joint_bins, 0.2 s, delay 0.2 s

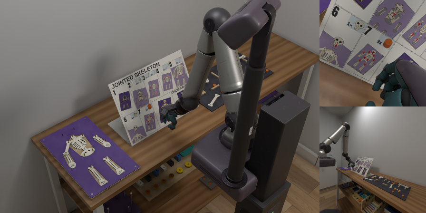R joints 12 35 22 140 28 -33 -17, 401 51 91, -2 8 -100, 99 -14 -3, 9, tips 18 29 107, 18 64 108, 6 43 74, -10 40 66, -21 39 60. Torso joints 738. Base. Camera -570 926 1364, 57 -49 -66, -65 -76 0

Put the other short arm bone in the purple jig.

153 128 120 125 112 133 134 25 128 128 128 128 128 128 128 128 128 128 128 128 128 128 128 128 128 128 128
